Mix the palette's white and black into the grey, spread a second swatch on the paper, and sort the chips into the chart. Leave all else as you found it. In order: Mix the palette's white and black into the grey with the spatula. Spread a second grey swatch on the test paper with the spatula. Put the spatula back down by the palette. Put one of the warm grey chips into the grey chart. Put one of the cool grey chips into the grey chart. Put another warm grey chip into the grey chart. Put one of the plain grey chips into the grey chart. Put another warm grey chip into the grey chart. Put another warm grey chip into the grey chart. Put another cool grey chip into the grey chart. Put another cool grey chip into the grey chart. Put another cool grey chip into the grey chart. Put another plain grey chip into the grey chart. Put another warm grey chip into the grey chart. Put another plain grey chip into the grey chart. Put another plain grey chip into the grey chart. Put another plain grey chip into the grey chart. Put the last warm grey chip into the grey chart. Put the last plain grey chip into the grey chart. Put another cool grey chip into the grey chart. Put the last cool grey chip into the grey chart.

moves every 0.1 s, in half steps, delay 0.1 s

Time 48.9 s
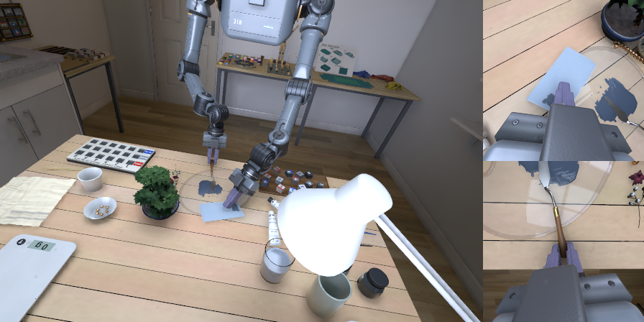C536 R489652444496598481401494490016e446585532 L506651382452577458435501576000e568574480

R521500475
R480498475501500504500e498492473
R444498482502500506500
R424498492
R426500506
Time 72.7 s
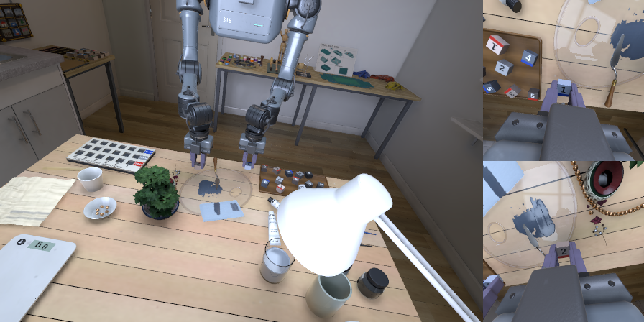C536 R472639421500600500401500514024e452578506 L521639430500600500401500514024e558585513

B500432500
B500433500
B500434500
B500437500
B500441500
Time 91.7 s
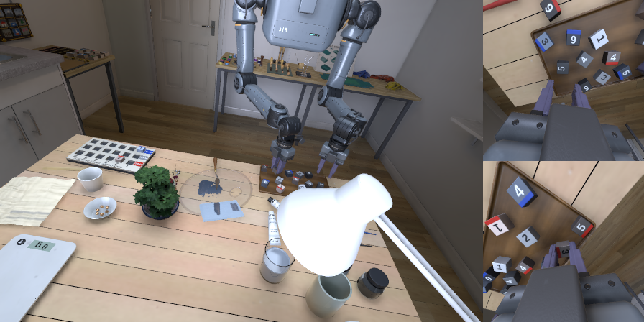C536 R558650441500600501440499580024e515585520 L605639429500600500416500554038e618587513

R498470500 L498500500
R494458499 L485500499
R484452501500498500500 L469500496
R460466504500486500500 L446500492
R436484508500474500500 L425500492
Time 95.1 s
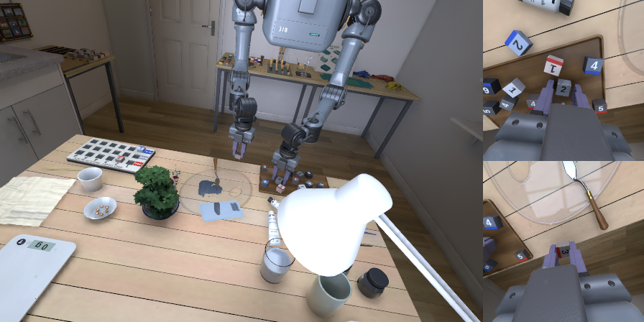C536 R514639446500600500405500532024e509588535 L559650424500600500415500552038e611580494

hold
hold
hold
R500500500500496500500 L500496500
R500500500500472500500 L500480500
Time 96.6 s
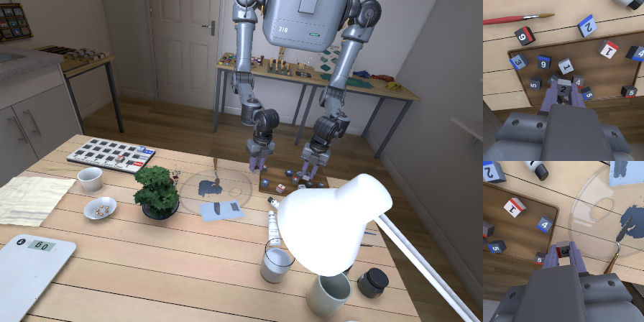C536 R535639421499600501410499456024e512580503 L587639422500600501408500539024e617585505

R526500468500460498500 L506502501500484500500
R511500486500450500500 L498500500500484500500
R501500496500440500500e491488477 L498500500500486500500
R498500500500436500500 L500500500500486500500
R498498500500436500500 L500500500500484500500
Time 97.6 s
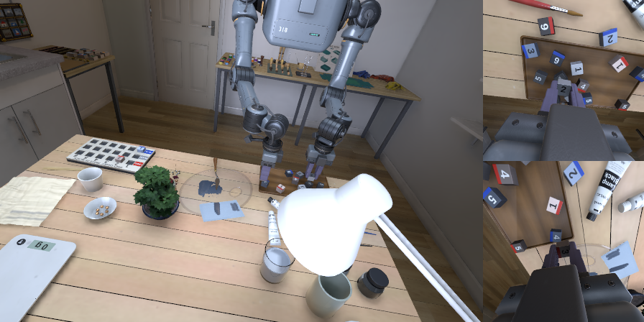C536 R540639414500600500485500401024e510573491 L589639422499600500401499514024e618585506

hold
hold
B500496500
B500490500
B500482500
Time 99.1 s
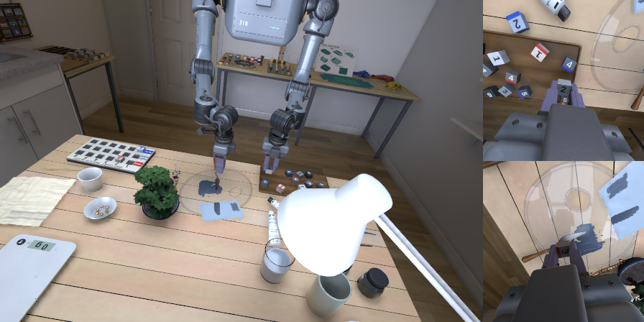C536 R494639419500600500485500401024e463573496 L543639427500600500401499515024e572585511

B500431499
B499430499
B499430499
B500430499
B500431499
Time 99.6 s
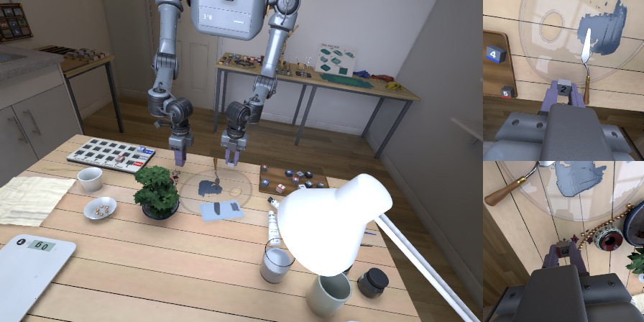C536 R454639424499600500485500401024e425573501 L503639431499600500401499515024e533585515

B500433499
B500436499
B500439499
B500443499
B500447499
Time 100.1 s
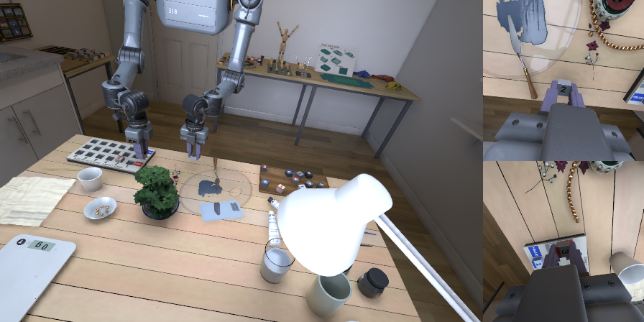C536 R417639428499600500485500401024e388573505 L466639435499600500401499516024e496585519

B500453500
B500458500
B500463499
B500470499
B500477500
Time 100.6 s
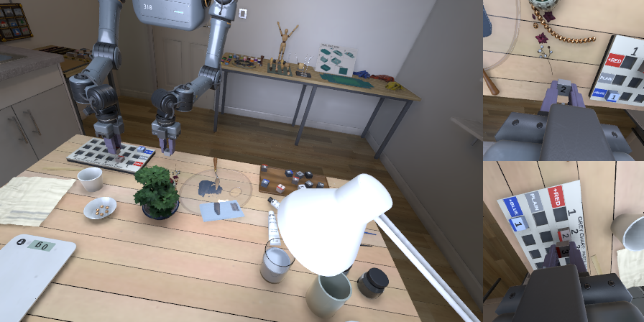C536 R389639431499600500484500401024e359573508 L438639438499600500401499516024e467585522

B500484500
B500490500
hold
hold
hold
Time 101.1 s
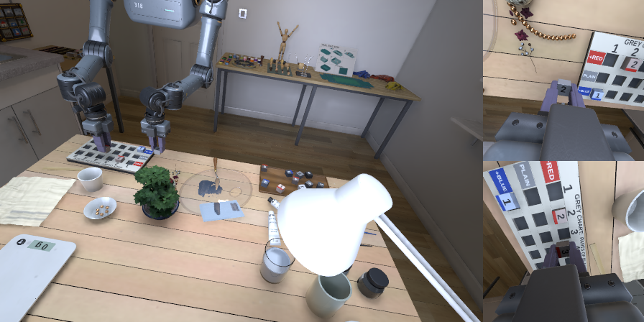C536 R383639432499600500484500401024e354573509 L432639439499600500401499516024e463585522

hold
hold
hold
hold
R511512494500498500500
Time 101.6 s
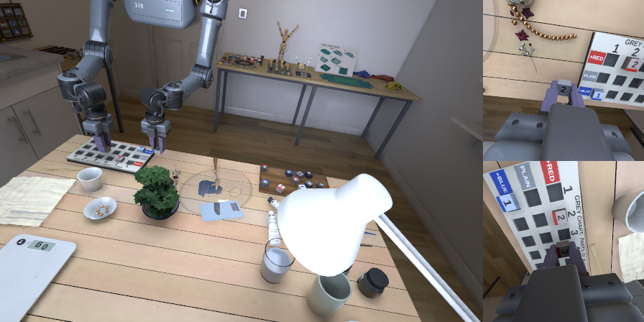C536 R383639432499600500484500401024e354573509 L432639439499600500401499516024e463585522

R518522490
R512528491
R505528495
R500518500
hold
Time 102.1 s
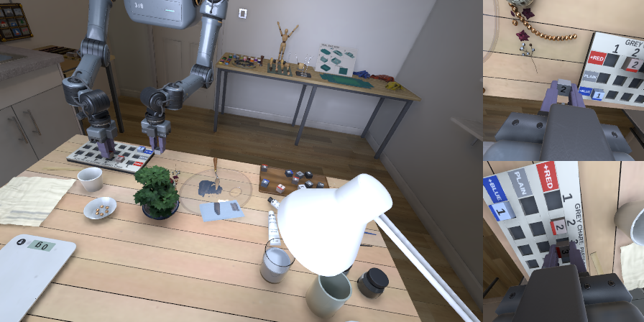C536 R386645430499600500485500401024e353571506 L433639439500600500401499516024e463585522

hold
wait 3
R502498500
hold
hold
hold
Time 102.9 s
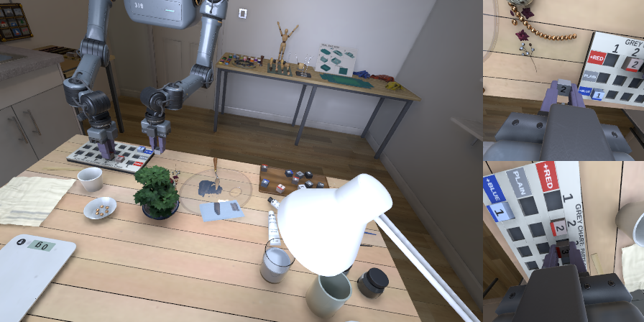C536 R386646430499600500485500401024e353571506 L432639439499600500401499516024e463585522

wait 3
R500506500
R502510500
R500512500
R500510500
R500510502500500500500
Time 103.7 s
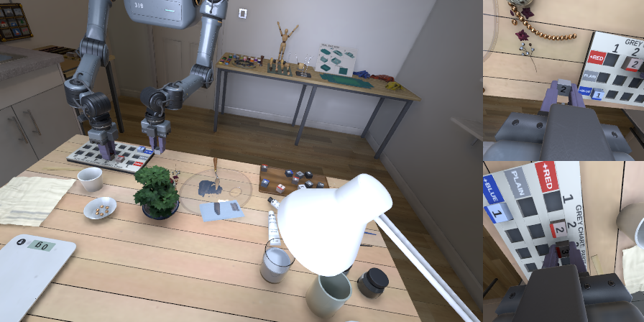C536 R387647430500600500485499401024e353571505 L432639439499600500401499516024e463585522

hold
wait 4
R498506502502500500500
R498502502
hold
hold
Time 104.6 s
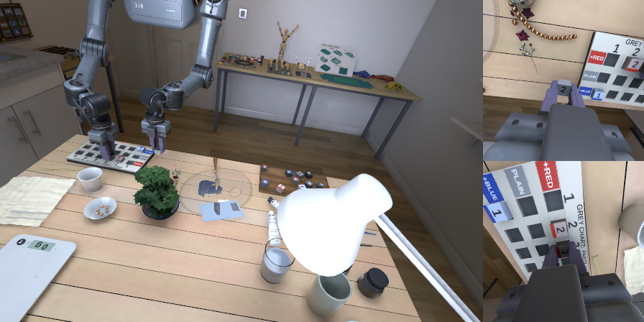C536 R386647430500600500486500401024e353571505 L433639439499600500401499516024e463585522

hold
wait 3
R500496500
hold
R500502500
R500508500
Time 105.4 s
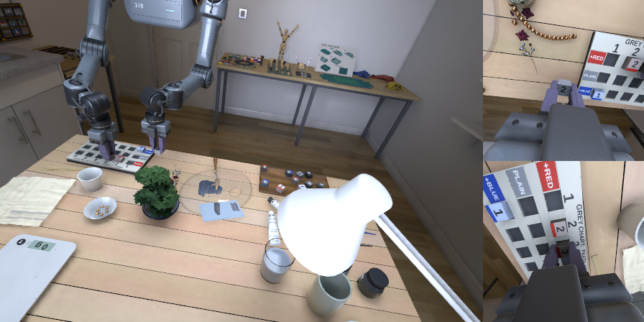C536 R386647430500600500486500401024e353571505 L432639439499600500401499516024e463585522

R500506500
hold
hold
R500500500500500500510
R500500500500500500508
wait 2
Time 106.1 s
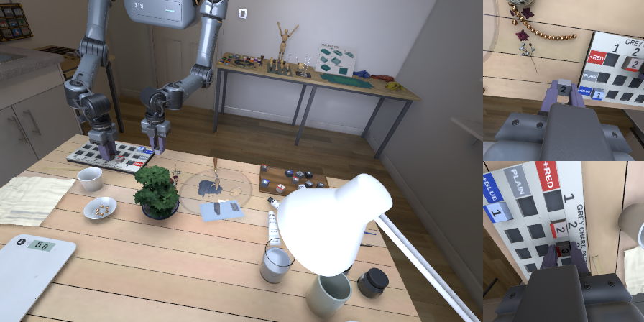C536 R386648430500600500486500401034e353571505 L432639439499600500401499516024e463585522

R500492500
R500478500
R494466501502500500506
R480462502
R456470503500498500500 L490500500500498500500
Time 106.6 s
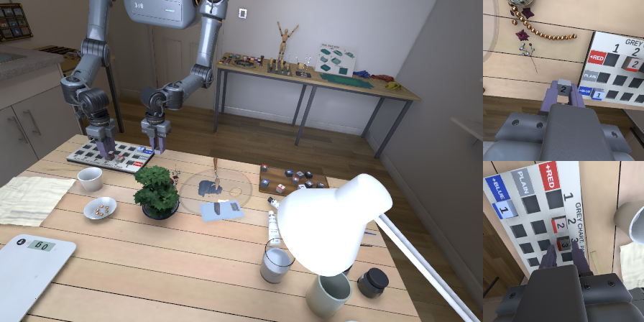C536 R386642430500600501486501401032e354571506 L433639439499600500401499516024e463585522

R428486509 L469500500
R410498511 L443500502
R404502510 L416500501
R406500510 L400500501
R410500509 L394498502
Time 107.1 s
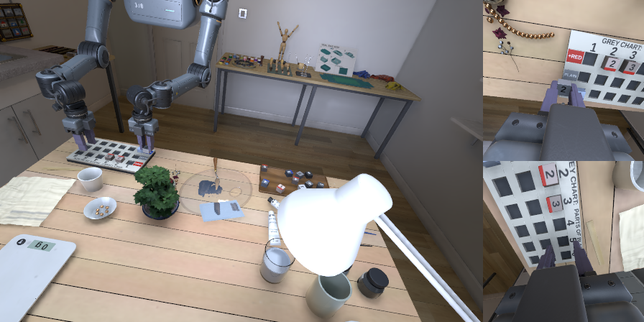C536 R364639433500600500487500401038e348575511 L418639439500600500401500515024e460584519

R426500508e481508516 L408504501
R450500506e491508514 L431512500
R476500503500498500500 L460522502
R492500500 L484530501
R498500500 L497526503
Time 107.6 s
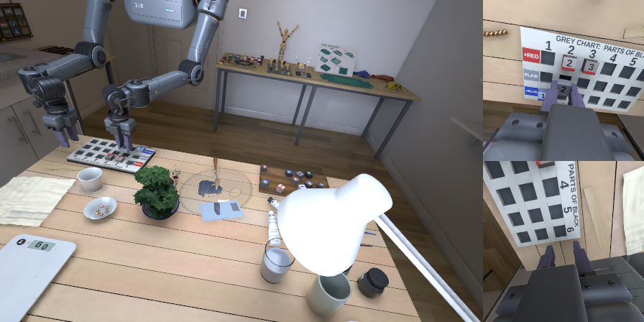C536 R349639434500600500488500401038e343576514 L399643440500600501401500515024e452580511

hold
hold
hold
hold
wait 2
L500506498
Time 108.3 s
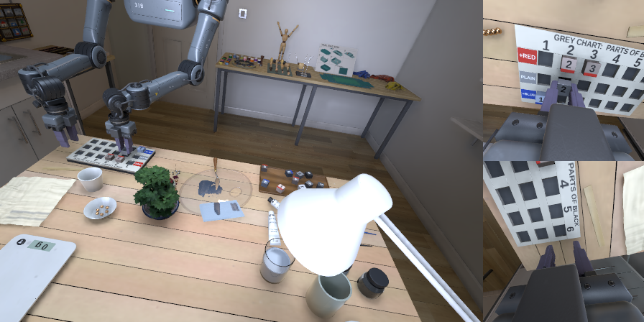C536 R349639434500600500487500401038e343576514 L399645440499600500401499515024e453580511

L497510497500498500500
L498512498
L500510500
L500510500
hold
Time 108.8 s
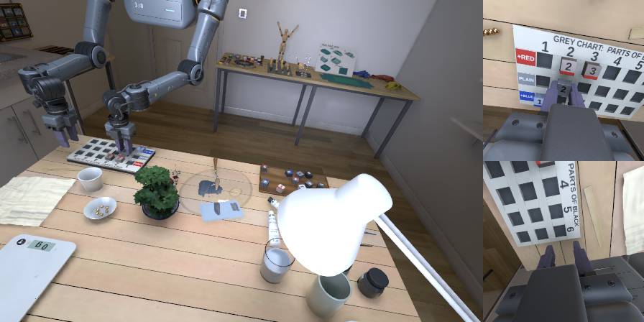C536 R349639435500600500487500401038e343576514 L398647439500600500401500514024e452579510

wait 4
L500500502
L500492502
L500490500
hold
hold
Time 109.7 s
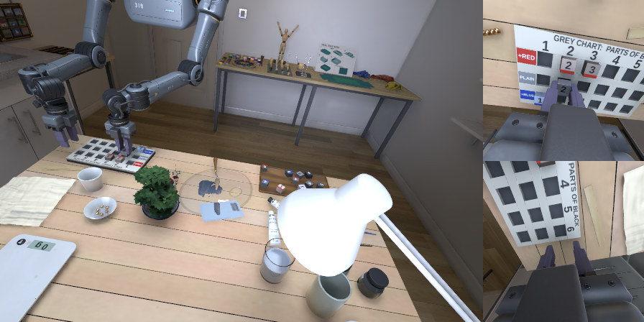C536 R349639434500600500487500401038e343576514 L398646440499600500401499514024e452579510

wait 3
L500504500
L500510500
L500512500
L500510500
hold
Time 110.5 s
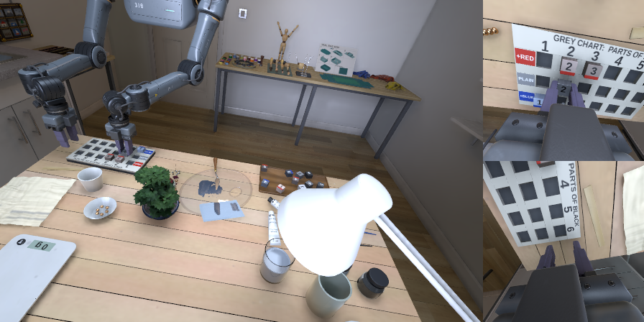C536 R349639434500600500487500401038e343576514 L398648440500600500401499514024e452579510

hold
hold
L500500500500502500510
L500500500500502500508
L500500500500500500500
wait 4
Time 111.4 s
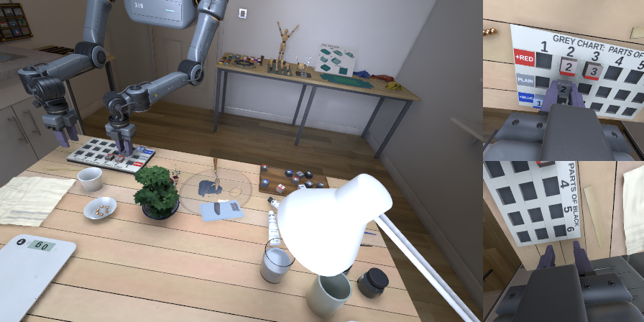C536 R349639434500600500487500401038e343576514 L398648440499600500401499515024e452579510

hold
hold
hold
L500492500
L500474500
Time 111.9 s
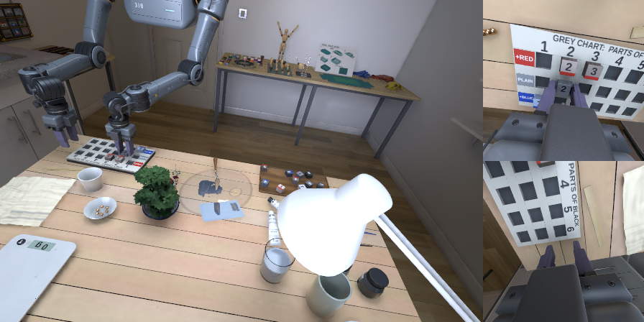C536 R349639434500600500487500401038e343576514 L398648440499600500401499515032e452579510

Re503504505 L498472500
Re511510514 L500486500
Re517514521
Re515514521
Re513512522
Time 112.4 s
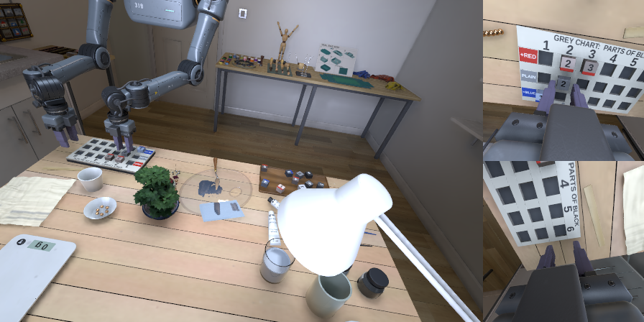C536 R349639435500600501487501401038e346578516 L398644440499600500401499515032e452580511

Re508510521
Re508508519
Re506508517
R507500503 L506492499500492500506
R520500508 L522476499500478500500
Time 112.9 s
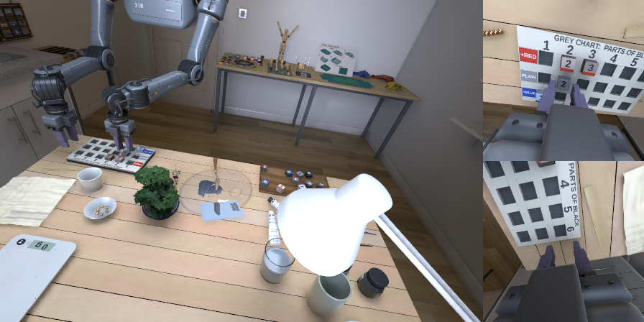C536 R349639435500600501487501401038e348580521 L398643440499600500401499514032e452579511

R540500516 L547472498500468500500
R563500527 L575486498500464500500
R577502537 L594498499500462500500
R584502539 L602502497500462500500
R586500539 L601500495500464500500
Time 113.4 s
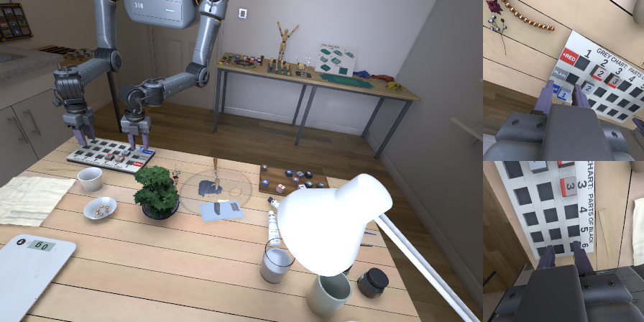C536 R365639441500600500487500401038e353583527 L417639439499600500402499482038e458583518

R586500537 L601500495500464498500
R588500539 L599500495500464498500
R588500539 L595500496500464500500
R586500537 L581500497500464500500
R579500536 L557502498500464500500
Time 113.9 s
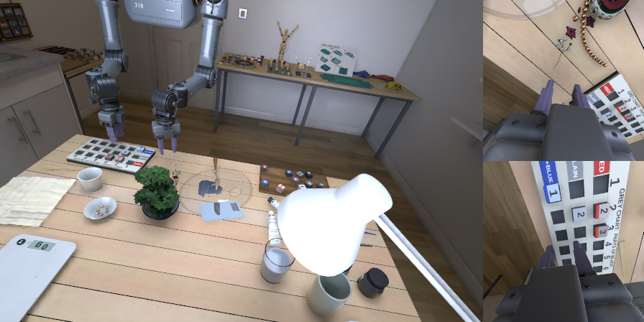C536 R389639452500600500487500401038e359585535 L444639438499600500414499449038e466586525

R566500531 L532500497500462498500
R545500521 L512500499500462498500
R527500511 L502500500500472500500
L500500500500486500500
hold
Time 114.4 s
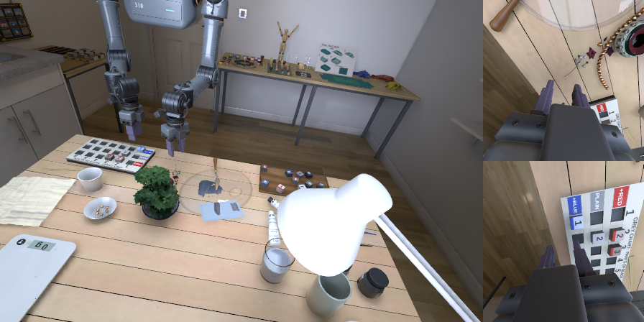C536 R403639458500600500487500401038e362585537 L451639438499600499434499425038e469587527

hold
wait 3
R498502500
hold
R500500500
hold
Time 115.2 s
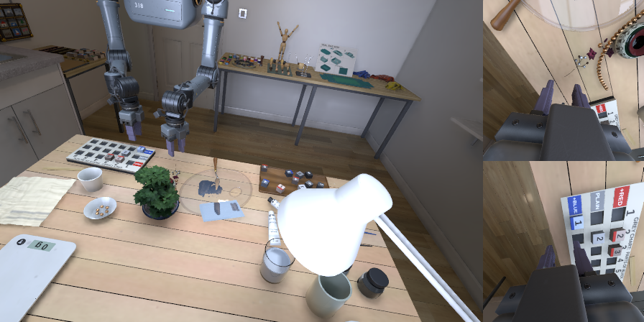C536 R402639458500600500487501401038e362585537 L451639438500600499435499424038e469587527

hold
B500504500
B500510500
L504500499 B500517500
B500524501
B500532501
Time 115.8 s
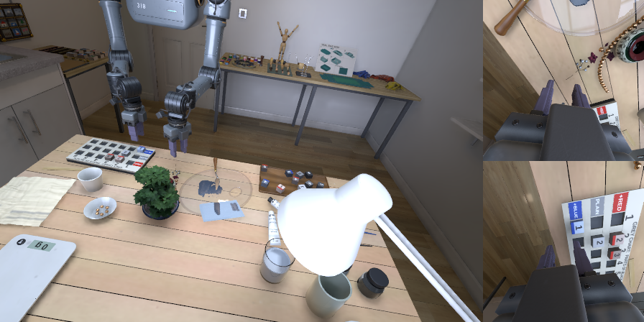C536 R406639458500600500487500401038e367585537 L454639437500600499435499424038e473587526

B500539501
B500544501
B500549501
B500554501
B500559501
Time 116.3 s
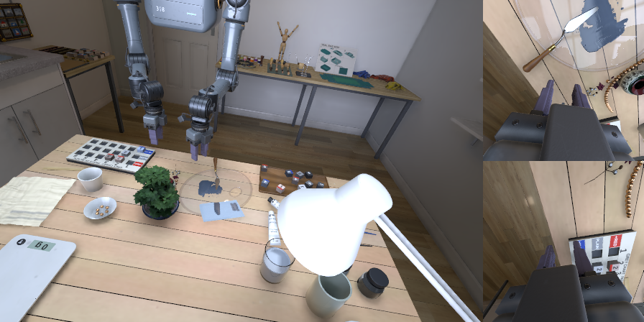C536 R429639455500600500488500401038e389585534 L477639435500600499435499424038e495587524

B500563501
B500566501
B500567501
B500569501
B500570501
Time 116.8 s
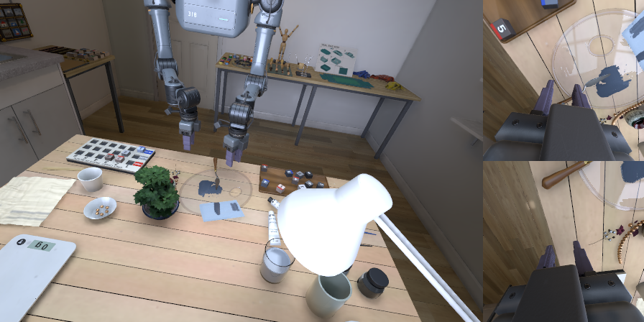C536 R468639451500600500488500401038e432585529 L517639430500600499435499424038e538587519

B500569502
B500568502
B500567501
B500564501
B500561501
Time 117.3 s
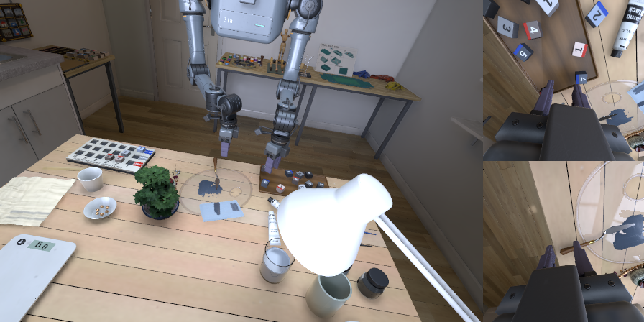C536 R504639447500600500489500401038e463585526 L552639427500600499436499424038e569587516

B500557501
B500553501
B500547501
B500541501
B500535501
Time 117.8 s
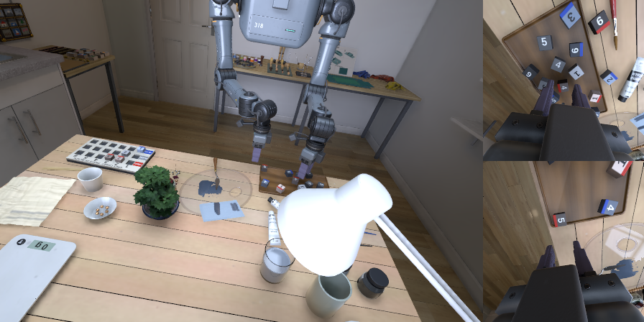C536 R538639444500600500489500401038e498585522 L586639424500600499436499423038e605587513

B500529501
B500522500
B500515500
B500507500
hold
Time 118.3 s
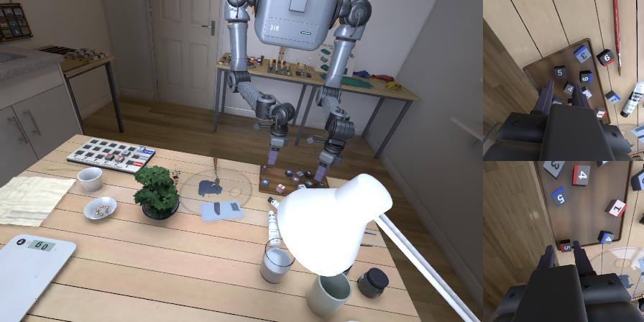C536 R550639443500600500489500401038e508585521 L599639423500600499436499423038e615587512

hold
hold
hold
hold
hold
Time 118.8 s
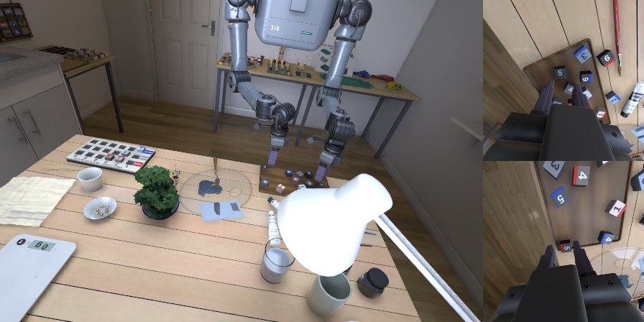C536 R550639443500600500489500401038e509585521 L599639423500600499436499423038e615587512

hold
hold
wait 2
R490512500500502500500
R480524500
R474534501500504500500
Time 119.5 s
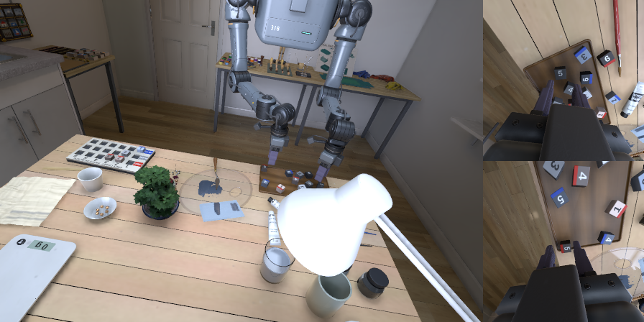C536 R549641442500600500488501401038e507585521 L599639423500600499436499423038e615587512

R476540501500504500500
R486536501
R496528499
R500516500
R500504500
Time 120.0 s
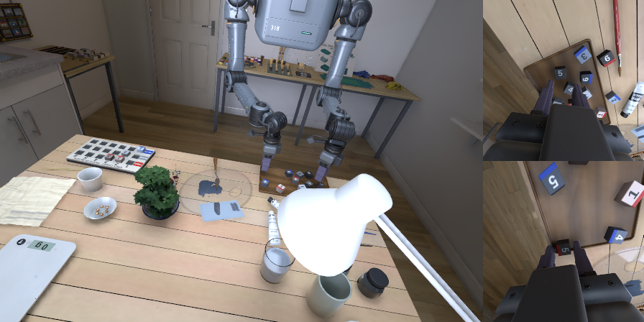C536 R545650443500600501487501401038e504586520 L599639423500600499436499423038e615587512

hold
R500500500500500500462
hold
hold
hold
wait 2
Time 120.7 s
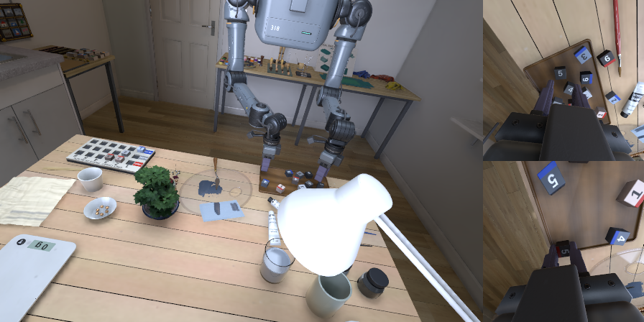C536 R545650443500600501487501401024e503586520 L599639423500600499436499423038e615587512

R500496500 L498500498
R500480500 L483500495
R498464500 L464500491
R488454500 L436500484500502500500
R472452503 L414500478
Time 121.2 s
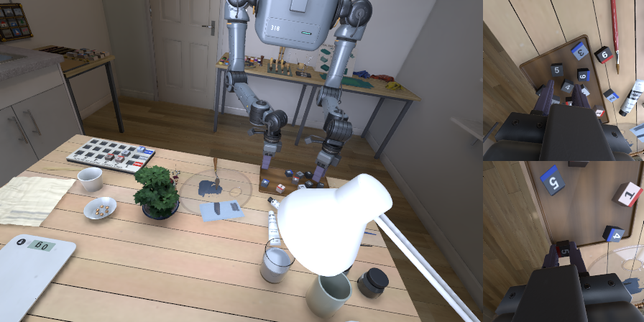C536 R545646443500600500487500401024e505586522 L595639422500600499436499423038e614586510

R442468505 L404500476
R416490508 L399498474
R402500511 L404498476
R407502512 L410500477500502500500
R429502510 L433500482
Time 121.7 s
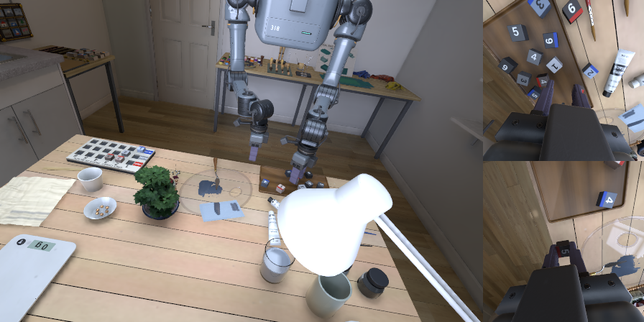C536 R527639444500600500487500401024e505587529 L569639415500600500435500424038e605582498

R454500505500502502500 L459498489
R480500502 L483500495
R494500501500500500500
R500500500
hold
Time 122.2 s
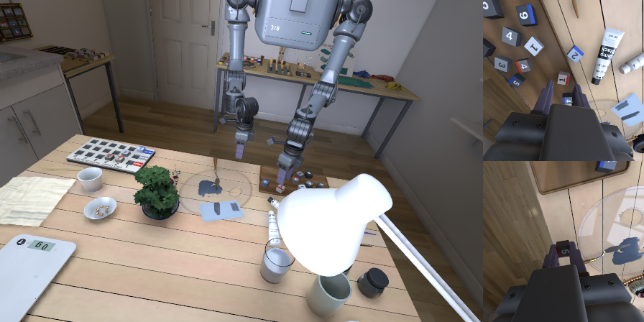C536 R515639446500600501486501401024e504588532 L559639412500600500435500424038e600578493

hold
hold
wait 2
L500512500
L500526500
L500536500
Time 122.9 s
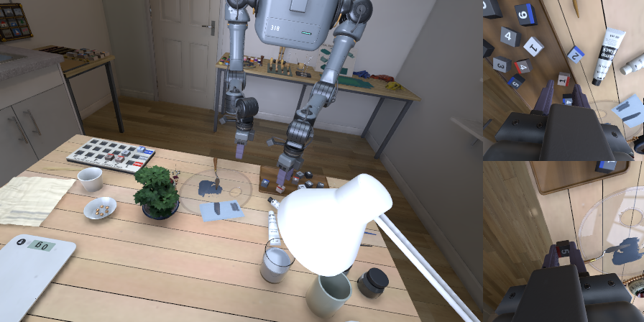C536 R516639446500600501486501401024e504588532 L559641412500600500435500424038e600578493

L500538500
L498534500
L498526500
L500514500
hold
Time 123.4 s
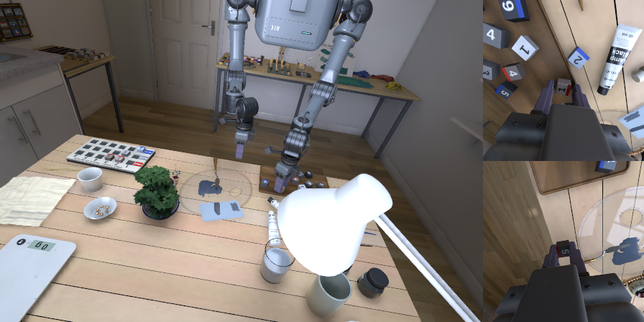C536 R516639446500600501486501401024e504588532 L558650412500600500435500424038e598577492

hold
L500500500500500500462
hold
hold
hold
hold
